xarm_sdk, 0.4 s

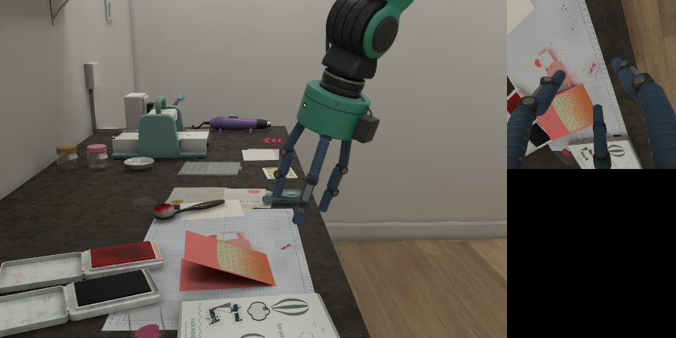R 762 9 83, 26 -15 -95, -90 -38 -19, 78. Camera 850 802 367, -1 -96 -27, -100 2 -1
arm.set_servo_cartesian([761.6, 8.6, 83.3, -168.6, -13.7, -69.9])
arm.set_gripper_position(517)

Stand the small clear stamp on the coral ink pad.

arm.set_servo_cartesian([768.3, 7.5, 61.6, -168.5, -13.2, -70.4])
arm.set_gripper_position(344)
